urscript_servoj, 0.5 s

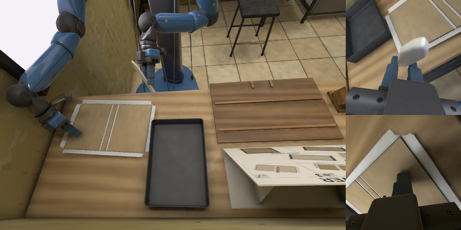R joints -3 42 51 19 -87 19, 692 -116 16, 10 32 -94, -27 -90 -34, 0. L joints -39 -20 133 -38 -78 5, 421 114 86, 76 16 -63, -25 -82 -52, 23. Torso joints 624. Base. Camera 807 391 620, -43 -22 -88, -30 95 -9
servoj([-0.0467, 0.7403, 0.8878, 0.3254, -1.5131, 0.3367]) # right
rq_move(255) # right
servoj([-0.6750, -0.3425, 2.3220, -0.6622, -1.3625, 0.0842]) # left
rq_move(193) # left
set_torso([0.624])
set_base([0.000, 0.000, 0.0000])

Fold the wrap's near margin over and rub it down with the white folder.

servoj([-0.0469, 0.7412, 0.8821, 0.3250, -1.5084, 0.3359]) # right
servoj([-0.7404, -0.2328, 2.2059, -0.5280, -1.1960, 0.3585]) # left
rq_move(255) # left
set_base([0.000, 0.000, 0.0002])
